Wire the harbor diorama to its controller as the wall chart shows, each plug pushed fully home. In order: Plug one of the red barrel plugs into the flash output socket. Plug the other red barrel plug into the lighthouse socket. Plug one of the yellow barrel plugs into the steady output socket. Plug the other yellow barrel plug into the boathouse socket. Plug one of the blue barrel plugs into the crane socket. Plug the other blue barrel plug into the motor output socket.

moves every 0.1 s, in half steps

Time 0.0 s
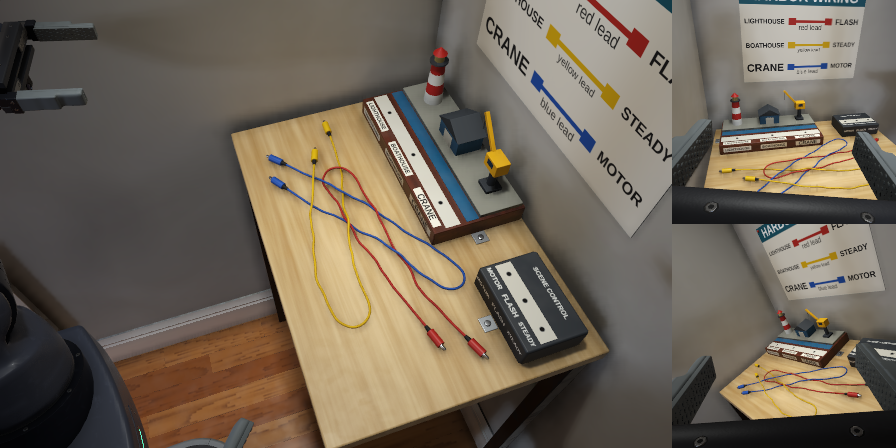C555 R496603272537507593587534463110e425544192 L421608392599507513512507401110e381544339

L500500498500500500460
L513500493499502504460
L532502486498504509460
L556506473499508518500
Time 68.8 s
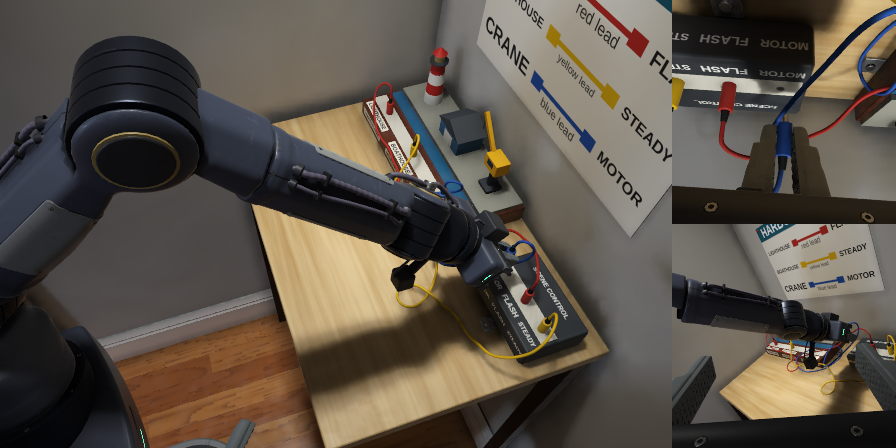C555 R497603272537507593586534463110e424544192 L560664352568570523468499595011e463571326

L512524498e519524492
Le507510497
hold
hold
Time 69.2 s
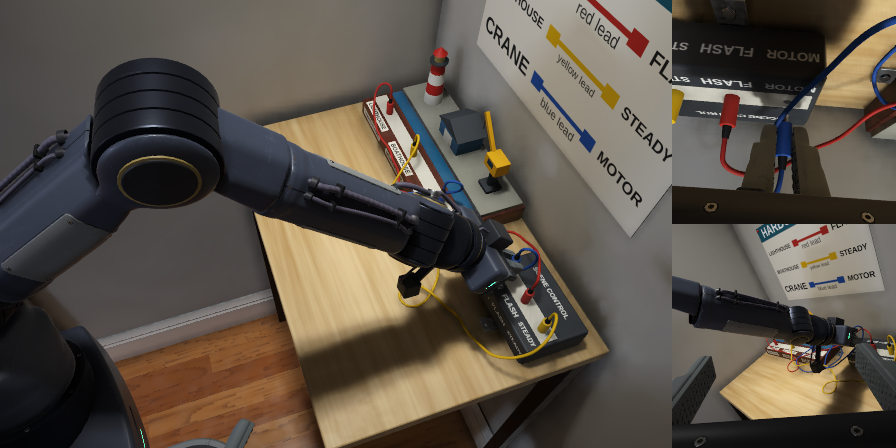C555 R497603272537507593587534463110e424545192 L562667352568570522469500595011e465574325

hold
hold
L498500502
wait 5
L496500501
L496502501
L496504501
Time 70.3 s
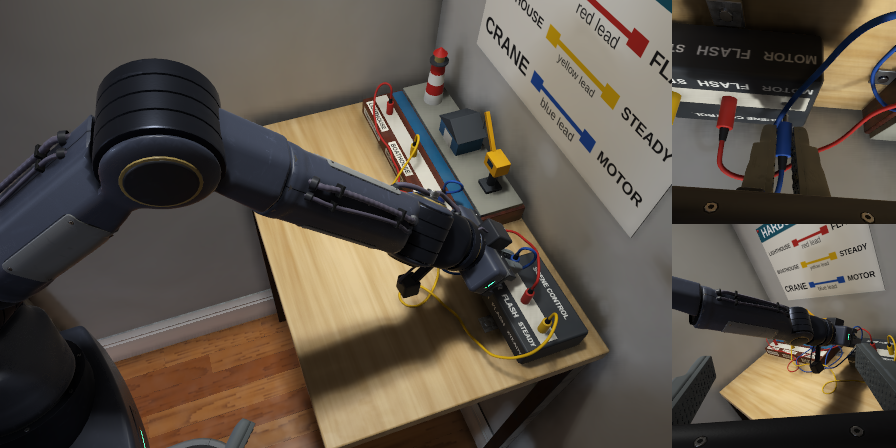C555 R497603272537507593587534463110e424545192 L562668352568570522469500595011e465574325

L498506500
L498508498
L498508498
L498508500
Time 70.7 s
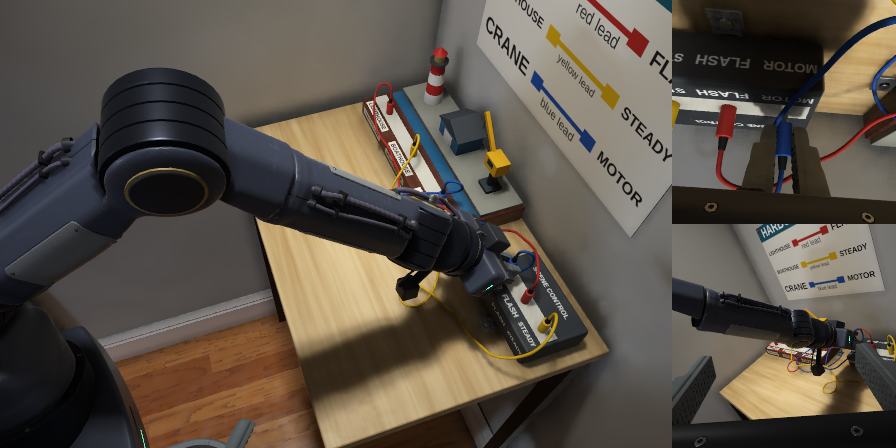C555 R497603272537507593587534463110e424545192 L562670352568570522469500595011e466575324

L498510502
L498512500
L496514501
L496516501
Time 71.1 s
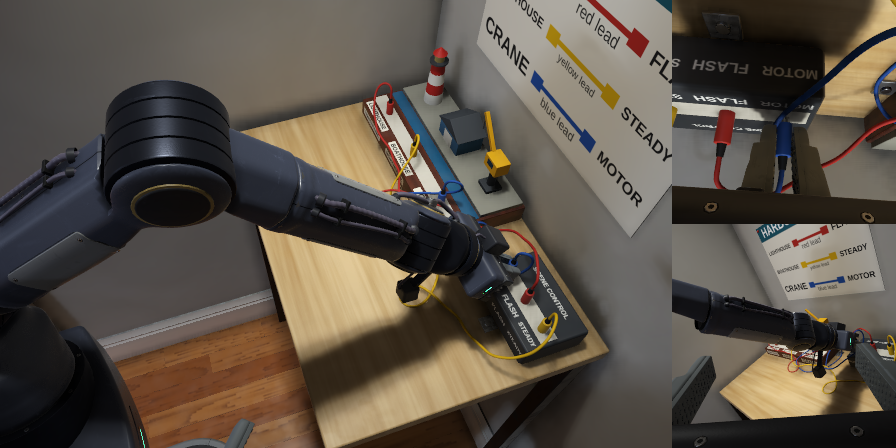C555 R496603272537507593587534463110e424544192 L562671352569569522469500595011e467576322

L496520501
L496522501
L496526501
L496526501
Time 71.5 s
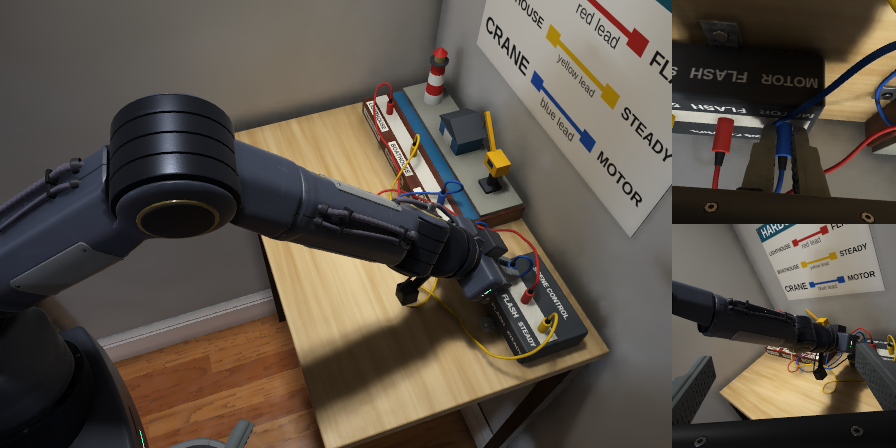C555 R496603272537507593587534463110e424544192 L562673352569569522469500595011e468578320

L498500500500500500500
L496500501498500502500
hold
hold
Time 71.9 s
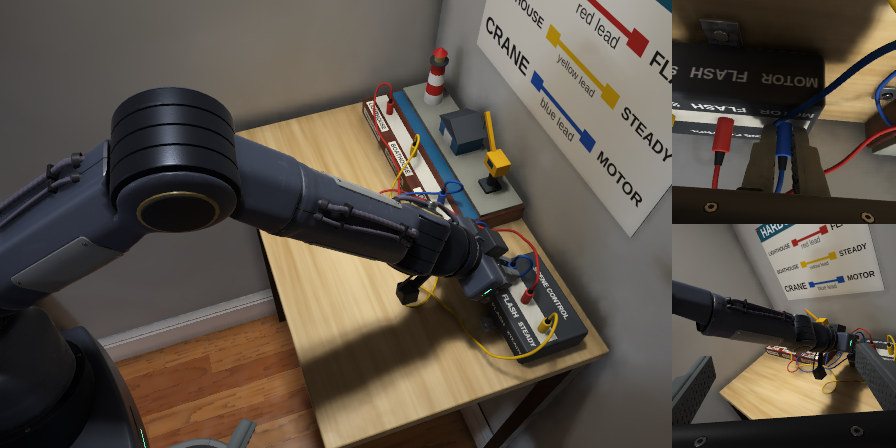C555 R497603272537507593587534463110e424545192 L562673352569569522469501595011e468577322

hold
hold
L496496499500498502500
hold
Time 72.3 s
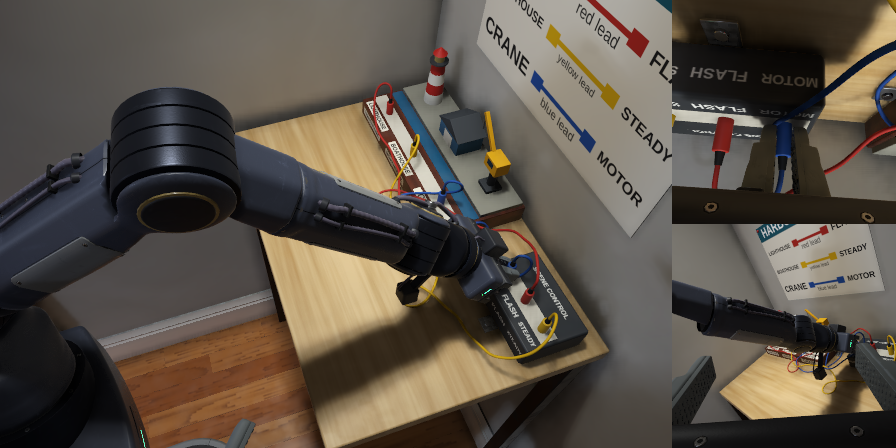C555 R497603272537507593587534463110e424545192 L562673352569569522469500595011e468577321

L496494499
hold
hold
L498498500
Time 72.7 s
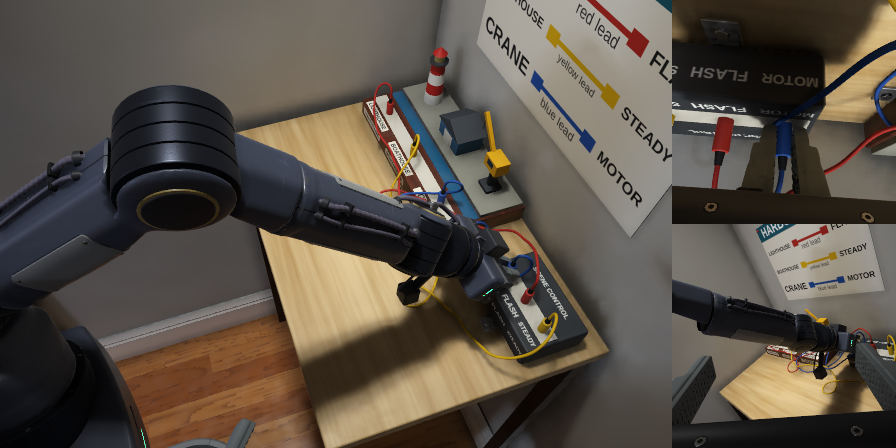C555 R497603272537507593587534463110e424545192 L562673352568570522469500595011e468577322

hold
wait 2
L496498501500500500514
L496496501
hold
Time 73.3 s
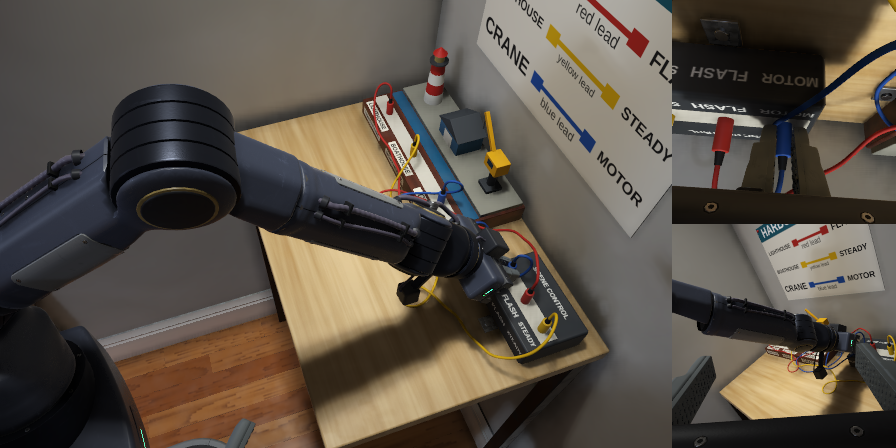C555 R497603272537507593587534463110e424545192 L562673352568570522469500595011e468577322

hold
hold
hold
hold
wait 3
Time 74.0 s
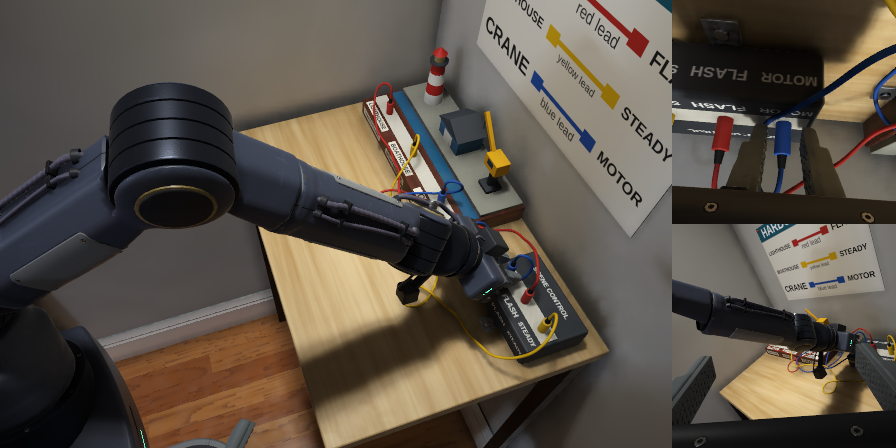C555 R497603272537507593587534463110e424545192 L562672352568570522469500595025e468577322

L485484495500500500515
L468466490
L450436485
L437418481
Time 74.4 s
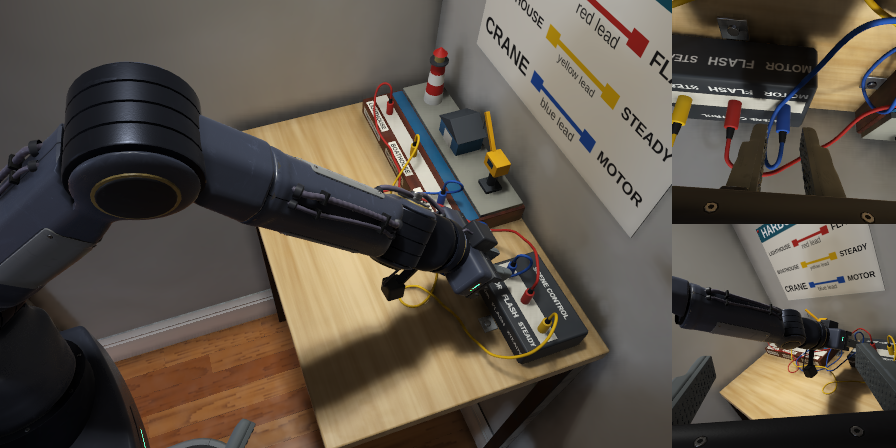C555 R497603272537507593587534463110e424545192 L556666350568570522469500595025e463570319

L431402478
L431398480500500500500
L436396482
L444406482
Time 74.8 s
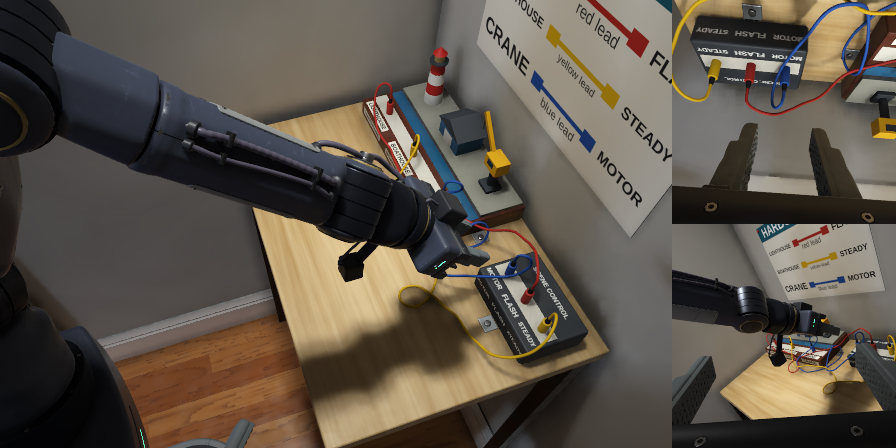C555 R496603272537507593587534463110e424545192 L543645346568569522469500595040e444553321

L457426486
L470448491
L483472495
hold
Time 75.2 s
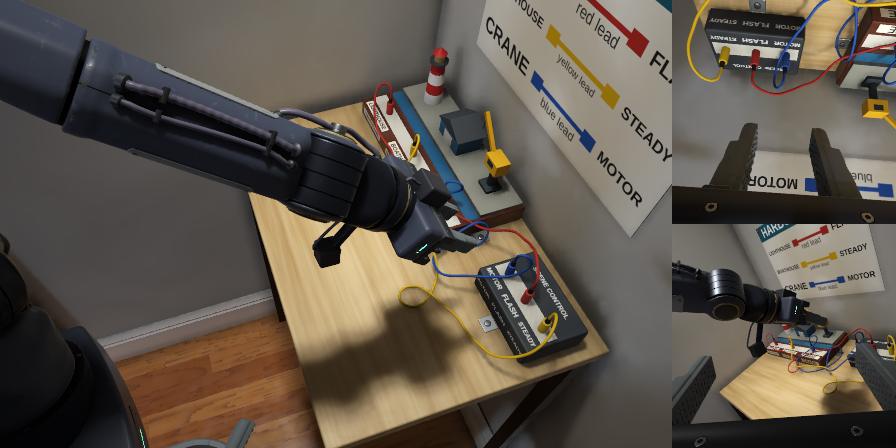C555 R497603272537507593587534463110e424545192 L536634344568570522469500595040e433547325

hold
hold
hold
hold
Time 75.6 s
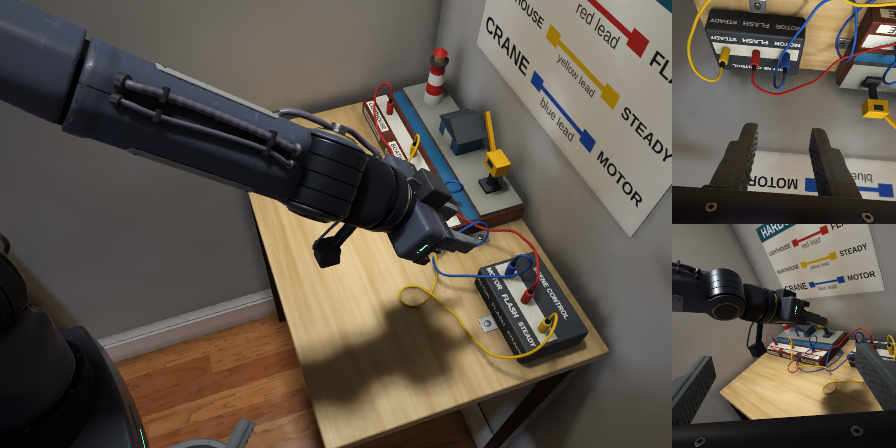C555 R497603272537507593587534463110e424545192 L536634344568570522469500595040e432547325

hold
hold
hold
hold
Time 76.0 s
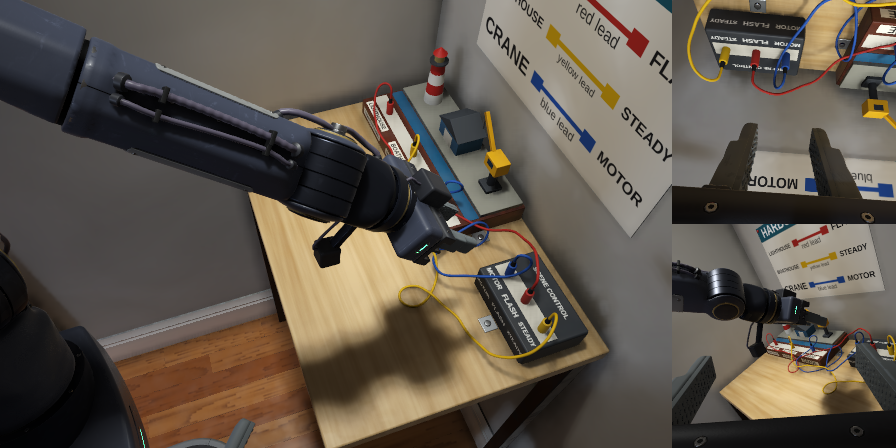C555 R497603272537507593587534463110e424545192 L536634344568570522469500595040e432547325

done
